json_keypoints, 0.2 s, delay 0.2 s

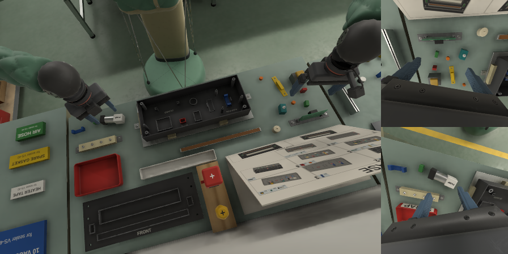R 706 -106 94, 0 1 -100, -64 77 0, 62. L 666 594 104, 0 0 -100, -3 -100 0, 110. Camera 975 240 665, -34 -7 -94, 1 100 -8
{"right": {"points": [705.2, -106.8, 213.7, 731.7, -137.4, 93.6, 679.3, -74.7, 93.8]}, "left": {"points": [665.3, 593.8, 223.9, 663.4, 528.7, 104.0, 667.8, 658.7, 103.9]}}

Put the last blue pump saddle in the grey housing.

{"right": {"points": [724.3, -228.8, 204.5, 741.9, -264.9, 84.2, 707.3, -190.9, 84.7]}, "left": {"points": [664.9, 593.8, 223.5, 662.9, 528.7, 103.6, 667.3, 658.6, 103.4]}}
